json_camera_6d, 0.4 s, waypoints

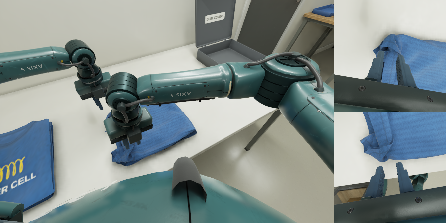R -106 95 453, -10 64 76, 87 -32 38, 24. L -239 -27 569, -1 62 79, 88 -38 30, 24. Base. Head 6 49. Camera 1323, 0 -66 -75
{"right": {"position": [-0.106, 0.095, 0.453], "rotation": [-0.483, -0.702, 0.524, 0.870, -0.318, 0.377], "gripper": 0.024}, "left": {"position": [-0.239, -0.027, 0.569], "rotation": [-0.481, -0.693, 0.537, 0.877, -0.376, 0.300], "gripper": 0.024}, "base": [0.000, 0.000, 0.000], "head": [0.102, 0.850]}

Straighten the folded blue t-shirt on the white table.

{"right": {"position": [-0.087, 0.086, 0.452], "rotation": [-0.483, -0.701, 0.525, 0.871, -0.318, 0.375], "gripper": 0.024}, "left": {"position": [-0.225, -0.037, 0.565], "rotation": [-0.485, -0.694, 0.532, 0.874, -0.362, 0.324], "gripper": 0.024}, "base": [0.000, 0.000, 0.000], "head": [0.102, 0.850]}
